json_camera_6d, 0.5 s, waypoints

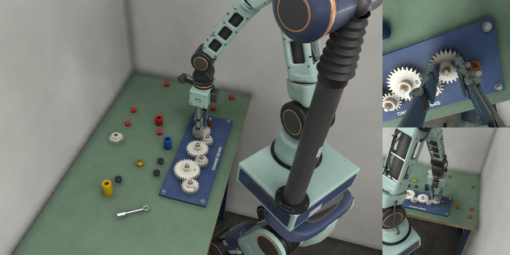R 34 -7 1356, -2 72 70, 34 -65 68, 31. Camera 992, 2 -71 -70
{"arm": {"position": [0.034, -0.007, 1.356], "rotation": [-0.940, -0.251, 0.231, 0.341, -0.651, 0.678], "gripper": 0.031}}

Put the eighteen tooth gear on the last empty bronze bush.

{"arm": {"position": [-0.030, -0.034, 1.322], "rotation": [-0.943, -0.243, 0.229, 0.333, -0.656, 0.677], "gripper": 0.040}}
